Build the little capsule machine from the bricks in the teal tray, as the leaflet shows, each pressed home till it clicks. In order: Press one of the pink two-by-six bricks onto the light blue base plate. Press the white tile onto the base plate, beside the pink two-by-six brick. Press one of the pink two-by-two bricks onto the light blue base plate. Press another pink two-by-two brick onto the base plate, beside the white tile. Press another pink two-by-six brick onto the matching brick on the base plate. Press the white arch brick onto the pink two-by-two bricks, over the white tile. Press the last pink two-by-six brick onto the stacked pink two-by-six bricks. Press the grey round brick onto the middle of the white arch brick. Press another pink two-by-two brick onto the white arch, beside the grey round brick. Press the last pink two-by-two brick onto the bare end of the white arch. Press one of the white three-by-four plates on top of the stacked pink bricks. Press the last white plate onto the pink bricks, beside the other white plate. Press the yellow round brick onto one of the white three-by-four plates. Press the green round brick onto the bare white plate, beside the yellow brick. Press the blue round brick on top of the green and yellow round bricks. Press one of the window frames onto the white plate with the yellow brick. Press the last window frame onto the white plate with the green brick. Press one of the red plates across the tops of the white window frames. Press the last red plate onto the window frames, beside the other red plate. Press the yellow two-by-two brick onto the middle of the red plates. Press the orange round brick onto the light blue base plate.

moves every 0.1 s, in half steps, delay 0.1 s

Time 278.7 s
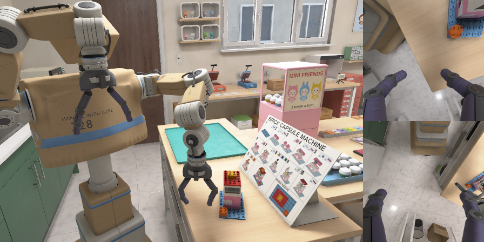C519 R445553406500600500579500561126t500426646i500574647e390490414 L508629418500600500599500484060t500539646i500462647e513540468

done
